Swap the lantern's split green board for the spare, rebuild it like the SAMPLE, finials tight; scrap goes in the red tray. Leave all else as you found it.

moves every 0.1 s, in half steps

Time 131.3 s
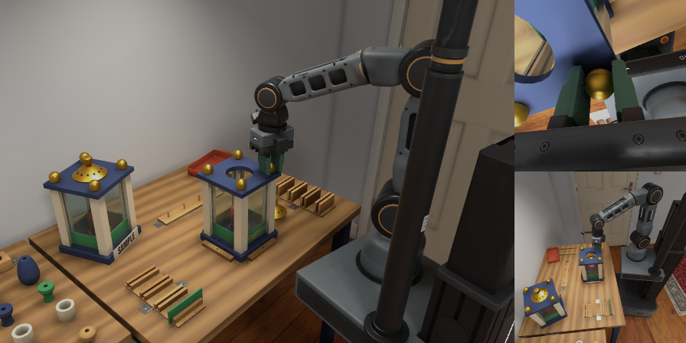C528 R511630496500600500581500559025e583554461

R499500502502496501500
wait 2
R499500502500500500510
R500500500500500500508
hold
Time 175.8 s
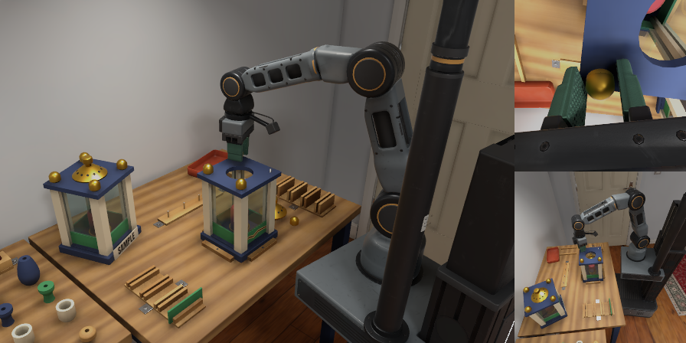C528 R490630514500600500459500409033e561559473

R500502500498622499500
R500500500500622500500
R500500500500622500500
R500500500500620500500
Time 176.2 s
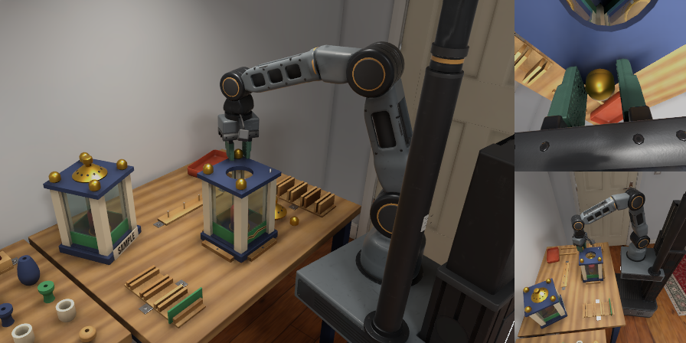C528 R490630514500600500403500476033e561559473

R500500500498620499500
R500500500498622499500
R500500500500622500500
R500500500500622500500
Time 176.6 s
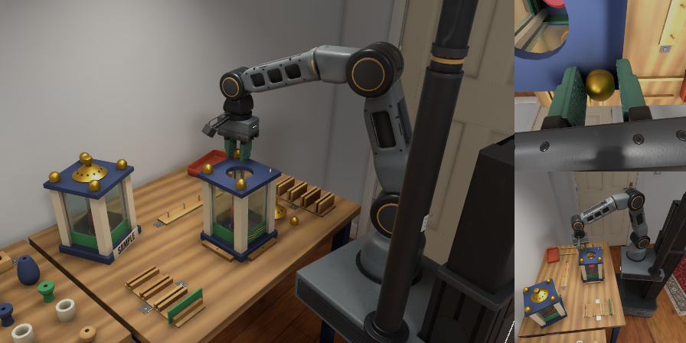C528 R490630514500600500420500560033e561559473

R500500500500622500500
R502500501500622500500
R500500500500612500467
R500498500500570500500
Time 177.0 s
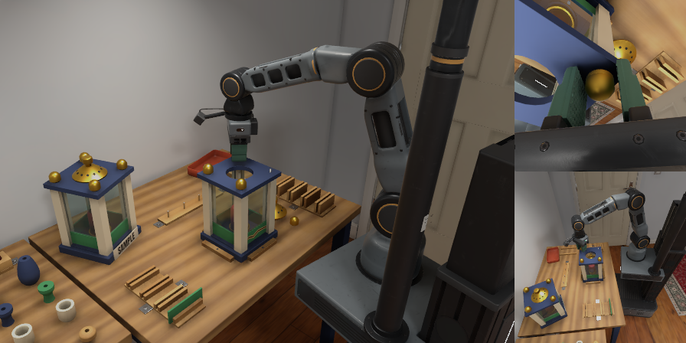C528 R490630514500600500496500600033e561559473

R500498500500526500500
hold
hold
hold
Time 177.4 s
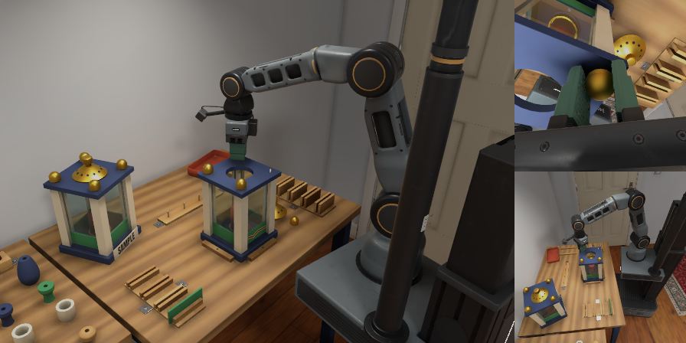C528 R490630514500600500507500600025e561559473

R500500500500492500500
R500500500500450500500
R500500500500406500500
R500500500500384500500
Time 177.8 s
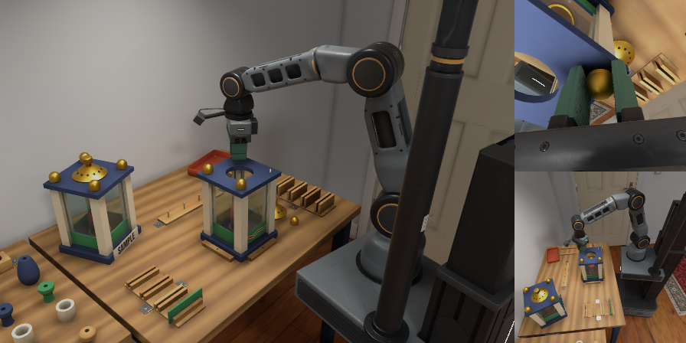C528 R490630514500600500472500596025e561559473

R500500500502378501500
R500500500502378501500
R500500500502378501500
R500500500500380500500
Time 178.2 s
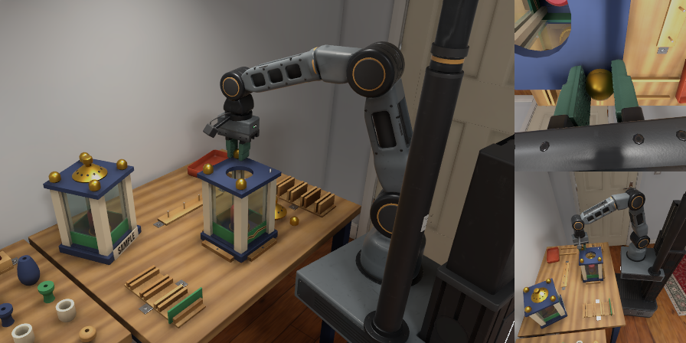C528 R490630514500600500408500538025e561559473

R500500500500380500500
R500500500502378501500
R500500500502378501500
R500500500500378500500
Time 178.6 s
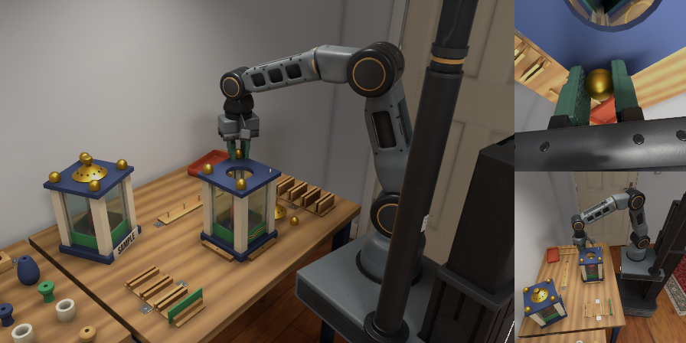C528 R490630514500600501412500452025e561559473

R500500500500378500500
R500500500500378500500
R500500500502380501500
R500500500502380501500
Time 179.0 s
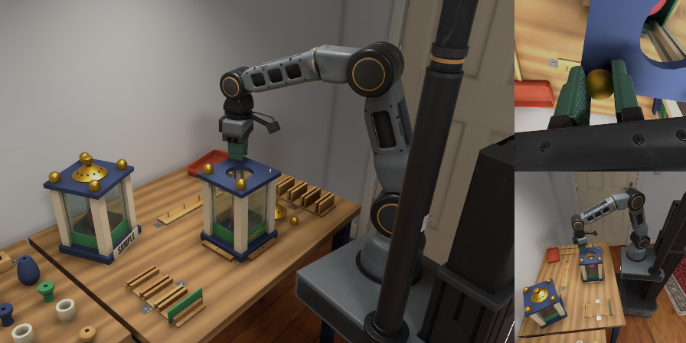C528 R490630514500600500482500402025e561559473

R500500500500378500500
R500500500500378500500
R500500500502378501500
R500500500502378501500
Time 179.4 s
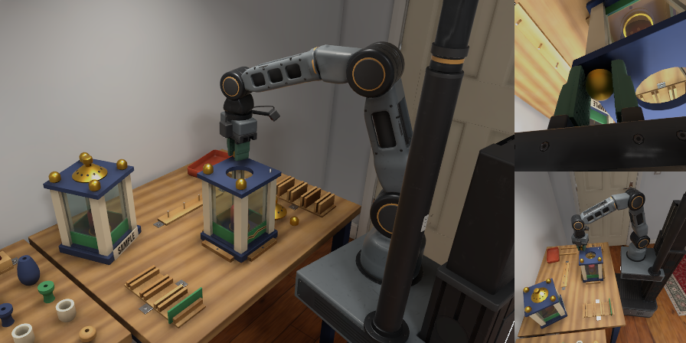C528 R490630514500600500566500425025e561559473

R500500500502378501500
R500500500502378501500
R500500500502378501500
R500500500502378501500
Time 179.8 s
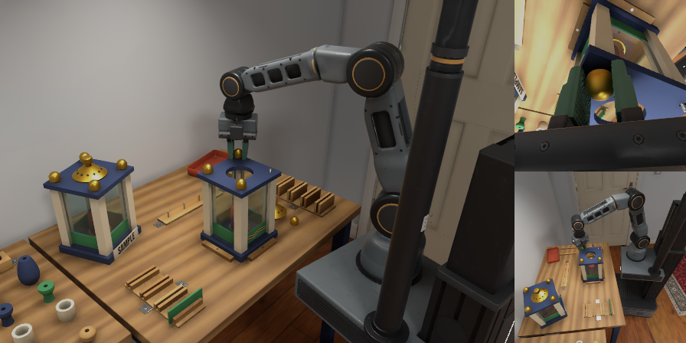C528 R490630514500600500600500505025e561559473

R500500500501388503500
R500500500499430502500
R500500500500474500500
hold
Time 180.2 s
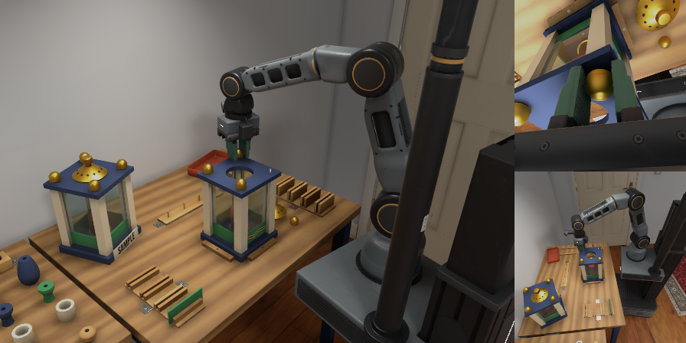C528 R490630514500600500583500555024e561559473

hold
R500500500500500500510
R500500500500500500509
hold
hold
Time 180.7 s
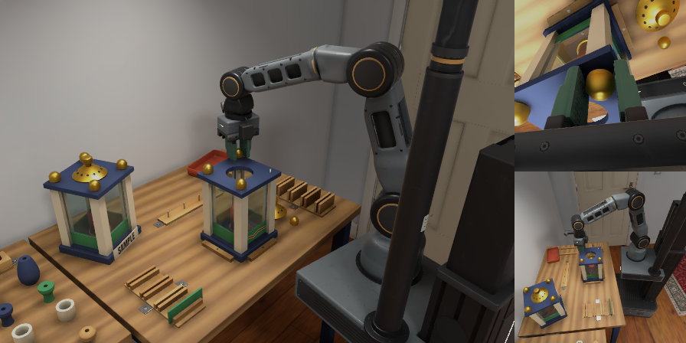C528 R490630514500600500583500556033e561559473

hold
hold
R500500500500508500500
R500500500500550500500
